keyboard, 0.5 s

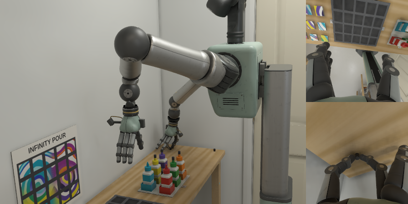R 85 734 2107, -11 99 13, -78 -1 -63, 9, tips 0 -14 145, 23 99 133, 0 13 146, -23 98 133. L -95 450 1245, 0 100 0, 37 0 93, 126, tips 0 76 145, 23 -74 147, 0 -74 147, -23 -74 147. Base. Camera 1575, -1 20 98, 100 4 0

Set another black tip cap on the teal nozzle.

R> a7 r26 s26 x9 index 0 -1 1 ring 0 -6 4
